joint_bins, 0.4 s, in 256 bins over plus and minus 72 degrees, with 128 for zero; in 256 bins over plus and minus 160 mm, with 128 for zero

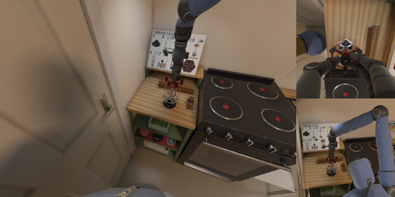R joints 141 9 -147 108 -34 36 -165, 740 -67 255, 0 -1 -100, 97 -24 0, 25, tips 0 -25 177, 15 21 178, -15 22 178. Torso joints 657. Base. Camera 136 9 655, 69 10 -71, 15 -99 0

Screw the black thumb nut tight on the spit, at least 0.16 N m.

127 130 130 128 125 128 131 35 128 127 128 128 126 128 128 125 128 128 128 128 128
